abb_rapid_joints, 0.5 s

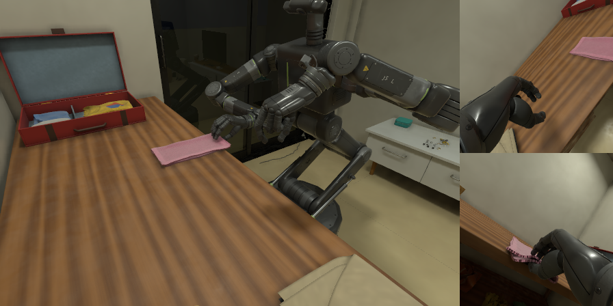R joints 68 25 -102 121 -40 -102 95, 490 -30 23, 81 0 -58, 58 0 81, 12, tips 15 30 124, 21 59 126, 4 55 126, -12 56 122, -28 64 110. L joints 98 72 -65 106 85 -70 15, 535 326 193, 10 -4 -99, -93 35 -10, 30, tips 15 -24 125, 24 -69 125, 6 -69 125, -10 -40 66, -21 -39 59. Torso joints 171. Base. Camera 923 741 471, -46 -73 -51, -85 53 0
T_ROB_R: MoveAbsJ [67.6,24.8,-102.5,121.4,-39.6,-102.1,95.0], vmax, fine, tool0;
T_ROB_R: g_MoveTo 11.9;
T_ROB_R: Set_thumb [15.3,30.4,124.4];
T_ROB_R: Set_index [21.2,59.3,125.5];
T_ROB_R: Set_middle [3.7,55.5,125.8];
T_ROB_R: Set_ring [-12.3,56.5,122.0];
T_ROB_R: Set_little [-27.6,64.0,109.6];
T_ROB_L: MoveAbsJ [97.7,71.6,-65.1,106.2,84.7,-70.0,14.9], vmax, fine, tool0;
T_ROB_L: g_MoveTo 29.8;
T_ROB_L: Set_thumb [15.3,-24.4,124.7];
T_ROB_L: Set_index [23.7,-69.2,125.3];
T_ROB_L: Set_middle [6.4,-69.1,125.5];
T_ROB_L: Set_ring [-9.7,-40.2,66.2];
T_ROB_L: Set_little [-21.1,-38.7,59.4];
Set_torso [171.4];
Set_base [0.0,0.0,0.0];

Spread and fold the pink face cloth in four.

T_ROB_R: MoveAbsJ [64.9,25.2,-100.3,121.4,-41.4,-100.6,93.3], vmax, fine, tool0;
T_ROB_R: g_MoveTo 0.0;
T_ROB_R: Set_thumb [15.3,39.5,124.7];
T_ROB_R: Set_index [21.3,48.4,125.4];
T_ROB_R: Set_middle [3.6,47.7,125.3];
T_ROB_R: Set_ring [-12.4,47.4,121.1];
T_ROB_R: Set_little [-27.8,52.5,109.6];
T_ROB_L: g_MoveTo 30.2;
T_ROB_L: Set_index [24.2,-70.1,125.7];
T_ROB_L: Set_ring [-9.8,-40.4,65.6];
T_ROB_L: Set_little [-20.8,-38.7,59.4];
